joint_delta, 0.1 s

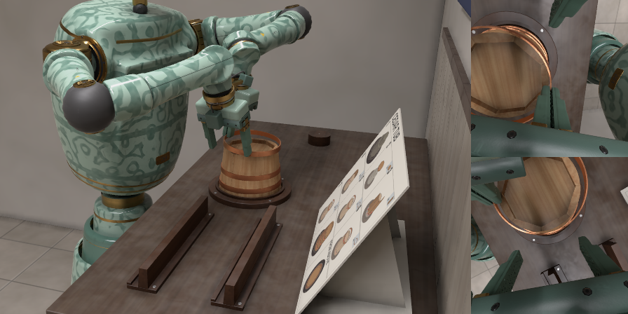R joints 98 41 -81 121 -114 95 141, 424 -86 149, 1 31 -95, 100 0 1, 85. L joints 114 15 -97 112 140 -99 34, 361 10 147, -16 1 -99, -99 0 16, 2. Torso joints 261. Base. Camera 1056 -1100 586, -48 80 -36, 85 52 2

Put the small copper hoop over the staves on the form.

L492500500486515495487498 B500500500
